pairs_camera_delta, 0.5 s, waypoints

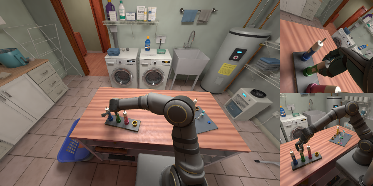R -175 139 682, 1 74 67, -36 -62 69, 23, tips 12 21 105, 20 57 105, 5 58 106. Base. Camera 724, 0 -73 -68

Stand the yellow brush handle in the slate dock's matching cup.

position x=+0 y=+0 z=+0 grip=+9 thumb thumb_x=+1 thumb_y=-5 thumb_z=+0 index index_x=+0 index_y=+4 index_z=+0 middle middle_x=+0 middle_y=+4 middle_z=+0
